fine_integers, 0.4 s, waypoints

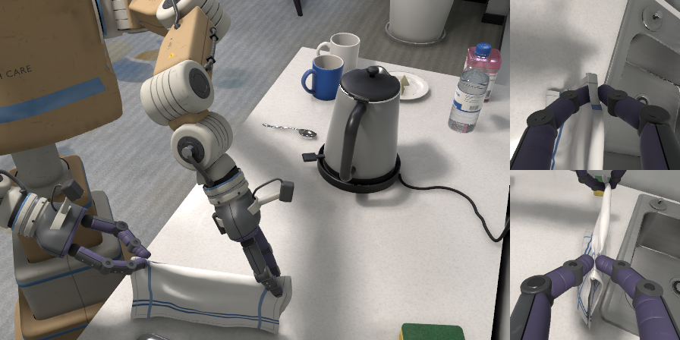R 539 154 1072, 40 79 -47, 90 -42 7, 0, tips 0 -9 147, 0 7 148. L 646 331 1054, 51 25 -82, 83 -39 40, 0, tips 0 9 147, 0 -7 147. Camera 1088 138 1690, -71 26 -65, 36 93 -2
53931,15379,107208,-19430,-12937,-12195,0,0,-889,14738,0,729,14801,64588,33111,105378,23732,16810,8954,0,0,942,14726,0,-654,14746

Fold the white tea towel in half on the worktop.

52646,15956,106391,-19435,-12940,-12196,0,0,629,14031,0,-1296,13784,62773,34002,105125,23725,16806,8967,0,0,-559,14019,0,1291,13730
